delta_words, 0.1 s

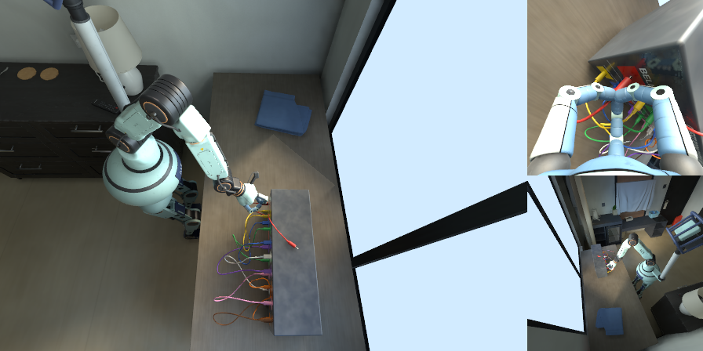R 40 1044 384, 58 81 -6, 32 -30 -90, 1, tips 0 -8 134, 6 4 130, -7 8 135. Base. Camera 1208, 4 89 45, 100 -5 0

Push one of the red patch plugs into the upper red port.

R right 5 tipaway 0 open 11t500520482i481489481m524482472 B500500500
